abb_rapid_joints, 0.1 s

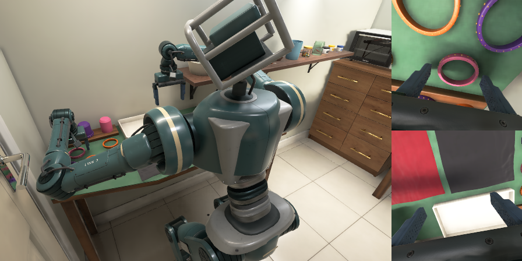R joints 108 7 -86 85 -73 97 -100, 414 43 966, 0 0 -100, 0 100 0, 110. L joints 37 60 -28 86 62 -84 11, 518 460 765, 29 1 -96, -2 100 0, 84. Torso joints 259. Base. Camera -388 380 1374, 72 -42 -55, -49 -87 2
T_ROB_R: MoveAbsJ [107.7,6.9,-86.0,85.4,-72.8,97.3,-99.8], vmax, fine, tool0;
T_ROB_R: g_MoveTo 110.0;
T_ROB_L: MoveAbsJ [37.1,60.2,-27.6,86.4,61.9,-84.2,11.1], vmax, fine, tool0;
T_ROB_L: g_MoveTo 84.4;
Set_torso [258.8];
Set_base [0.0,0.0,0.0];

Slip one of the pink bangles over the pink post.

T_ROB_L: MoveAbsJ [36.3,60.0,-27.5,85.9,62.1,-83.1,10.8], vmax, fine, tool0;
Set_base [-0.1,-0.1,0.0];
